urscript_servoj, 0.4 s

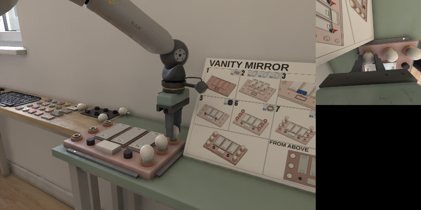R joints -30 49 -14 78 13 54 54, 616 233 782, 0 0 -100, -65 -76 0, 33. Torso joints 419. Base. Camera 489 -390 1061, 12 95 -30, 99 -13 -1
servoj([-0.5319, 0.8615, -0.2415, 1.3679, 0.2283, 0.9367, 0.9466])
rq_move(178)
set_torso([0.419])
set_base([0.000, 0.000, 0.0000])

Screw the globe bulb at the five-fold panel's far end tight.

servoj([-0.6492, 0.8968, -0.4396, 1.3663, 0.4161, 0.9686, 1.7203])
rq_move(191)
